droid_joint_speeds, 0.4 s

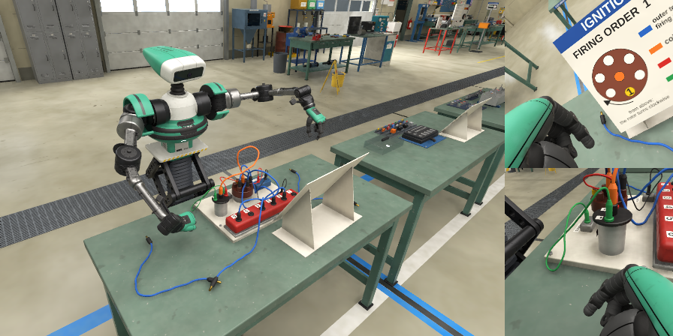R joints 78 33 -97 40 135 -101 -74, 451 -240 68, -64 -1 -76, -2 100 1, 16, tips 15 25 124, 15 69 125, 6 43 74, -10 40 66, -21 39 60. L joints 105 85 -84 96 81 -70 21, 509 473 311, 0 -1 -100, -99 -15 0, 16, tips 15 -25 124, 15 -68 125, 7 -44 74, -10 -41 66, -21 -39 60. Torso joints 285. Base. Camera 1432 -683 917, -67 56 -48, 63 78 4

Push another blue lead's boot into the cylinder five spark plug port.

[-0.01, -0.02, 0.00, -0.08, 0.00, -0.04, -0.05, 0.84, 0.000, 0.000, 0.000, 0.000, 0.000, 0.000, 0.000, 0.000, 0.000, 0.000, 0.000, 0.000, 0.000, 0.000, 0.000, 0.01, -0.02, 0.01, 0.04, -0.03, -0.03, 0.05, 0.83, 0.000, 0.000, 0.000, 0.000, 0.000, 0.000, 0.000, 0.000, 0.000, 0.000, 0.000, 0.000, 0.000, 0.000, 0.000, 0.000, 0.002, -0.082, 0.004]
